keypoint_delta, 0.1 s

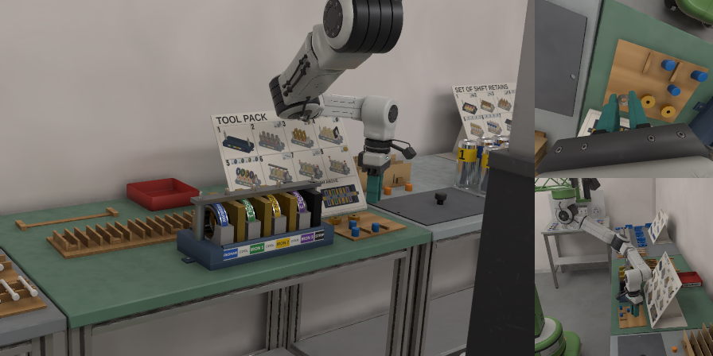R 299 517 1799, 0 100 1, -41 1 -91, 20. Base. Camera 584, 1 26 97, 100 -5 0

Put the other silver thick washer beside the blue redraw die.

R498440498492501483507501517 B500500500
